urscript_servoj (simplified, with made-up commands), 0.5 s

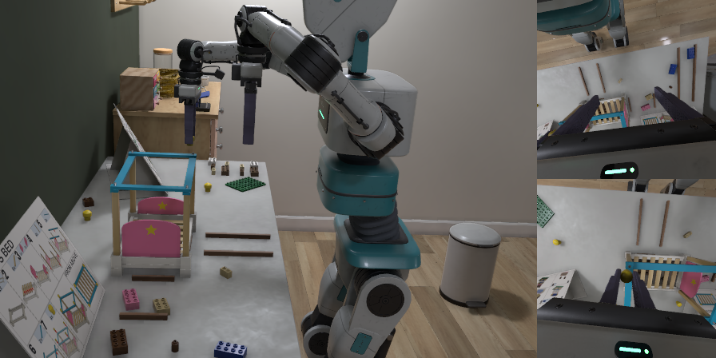R joints 109 35 -99 85 -75 94 -128, 512 -188 298, 0 0 -100, 6 100 0, 26. L joints 134 40 -98 111 129 -98 71, 341 153 418, 0 0 -100, 0 100 0, 128. Torso joints 386. Base. Camera 350 1504 772, -4 -94 -33, -100 3 6
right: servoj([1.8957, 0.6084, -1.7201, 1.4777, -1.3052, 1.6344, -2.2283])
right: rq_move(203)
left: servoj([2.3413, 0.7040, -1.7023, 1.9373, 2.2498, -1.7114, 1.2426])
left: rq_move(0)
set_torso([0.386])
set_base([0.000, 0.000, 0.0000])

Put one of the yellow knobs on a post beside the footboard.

right: servoj([1.9049, 0.5870, -1.7400, 1.4716, -1.3005, 1.6167, -2.2397])
right: rq_move(255)
left: servoj([2.3417, 0.7042, -1.7017, 1.9356, 2.2510, -1.7124, 1.2418])
set_base([0.000, 0.000, -0.0001])
